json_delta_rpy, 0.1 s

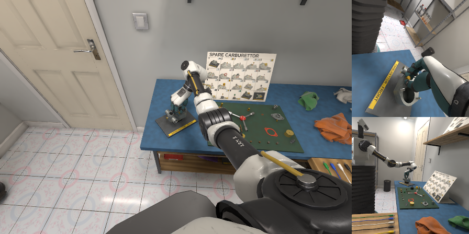R 543 -287 106, 0 6 -100, -14 99 6, 5, tips 17 35 125, 24 57 126, 6 54 126, -10 41 66, -22 39 60. Base. Head -26 49. Camera 69 -37 694, 58 -28 -76, -43 -90 0

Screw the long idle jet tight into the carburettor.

{"arm": {"position": {"x": 0.1, "y": -0.4, "z": 0.0}, "rotation": {"roll": -0.1, "pitch": -0.1, "yaw": -3.3}, "grip": 0.00, "thumb": {"thumb_x": 0.1, "thumb_y": 5.8, "thumb_z": -2.0}, "index": {"index_x": -0.7, "index_y": -2.4, "index_z": -0.8}, "middle": {"middle_x": 0.0, "middle_y": -1.5, "middle_z": -0.9}, "ring": {"ring_x": 0.0, "ring_y": -0.1, "ring_z": -1.8}, "little": {"little_x": 0.3, "little_y": -0.3, "little_z": -1.2}}}
